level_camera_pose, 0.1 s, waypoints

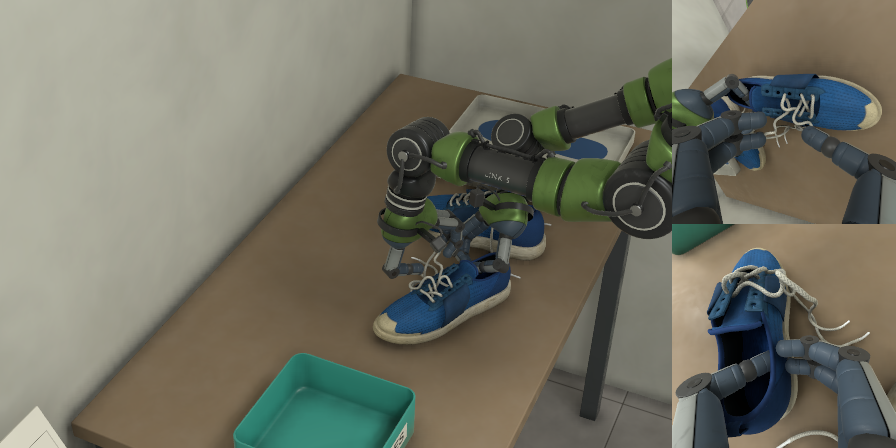R 202 1163 1465, -57 75 -33, -48 2 88, 2, tips 0 -14 126, 12 2 127, -12 8 130. L 143 1090 1394, 39 89 26, -78 46 -42, 34, tips 0 26 129, 12 -25 131, -12 -25 131. Base. Camera 1213, -1 59 81, 100 1 0
R551791616443575467452502588002t500500500i500500500m500500500 L536772599539589526422546458034t500500500i500500500m500500500 B500500500

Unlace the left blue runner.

R551793616441574468452500588000t500514492i500494497m500488493 L538775598538590523422545457023t500491500i500505500m500505500
